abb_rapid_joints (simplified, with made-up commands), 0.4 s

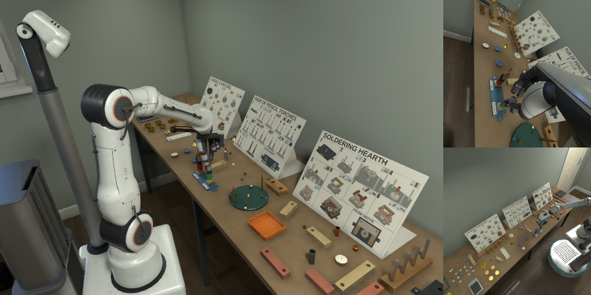R joints -43 0 121 21 31 -52, 405 410 141, 1 0 -100, 43 90 0, 25, tips 21 44 176, 34 90 178, 9 90 178, -14 57 94, -30 55 84. Torso joints 457. Base. Camera 153 -734 827, 24 85 -48, 95 -30 -7
MoveAbsJ [-42.6,0.4,120.7,21.3,30.9,-52.4], v10, fine, tool0;
g_MoveTo 24.9;
Set_thumb [21.1,43.5,176.4];
Set_index [33.8,89.7,178.2];
Set_middle [8.9,89.7,177.8];
Set_ring [-13.9,57.3,93.9];
Set_little [-30.1,55.4,84.4];
Set_torso [457.1];
Set_base [0.0,0.0,0.0];

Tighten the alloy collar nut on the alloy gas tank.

MoveAbsJ [-37.3,6.5,113.7,30.5,49.8,-92.4], v100, fine, tool0;
g_MoveTo 24.8;
Set_thumb [21.0,43.6,176.4];
Set_index [33.8,90.1,178.2];
Set_middle [8.9,89.2,178.0];
Set_ring [-13.9,57.4,93.4];
Set_little [-29.7,55.3,84.4];
Set_base [0.2,-0.2,0.0];
